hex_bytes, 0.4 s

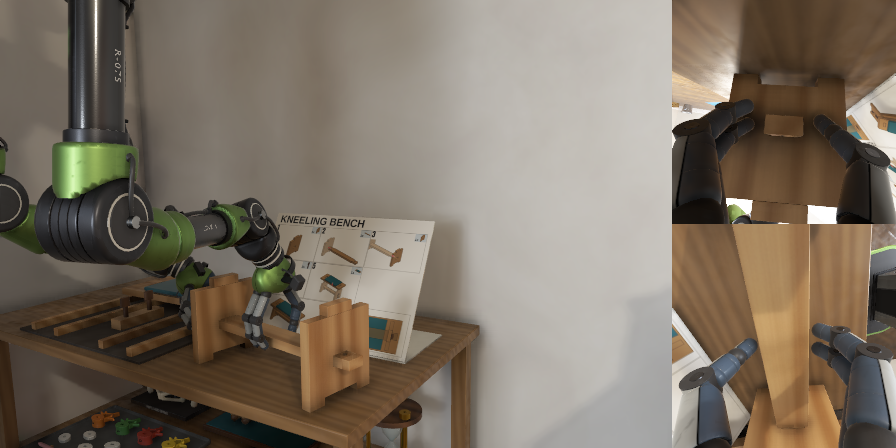R -122 354 1038, 0 100 -1, -69 -1 -73, 60, tips 0 -39 145, 12 38 146, -12 38 146. L -262 363 1170, 51 64 -57, 75 0 66, 66, tips 0 42 146, 12 -41 146, -12 -41 147. Base. Camera 1169, 0 14 99, 100 2 0

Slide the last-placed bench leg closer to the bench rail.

8008008008008008007A280080080080080080080080080081B7F47D5800800800794800800800800800800800800800800800800
